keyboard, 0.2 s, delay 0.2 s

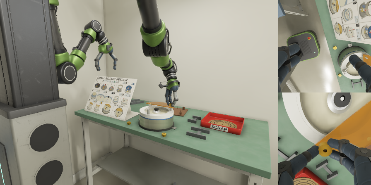R 194 272 974, -1 100 6, -34 -6 94, 14, tips 0 -17 144, 12 14 146, -12 15 146. L -201 56 1034, 0 100 0, 84 0 54, 88, tips 0 53 145, 12 -52 147, -12 -52 147. Base. Camera 409, 0 20 98, 100 1 0

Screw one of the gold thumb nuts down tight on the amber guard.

R> a1 w1 e23 x14
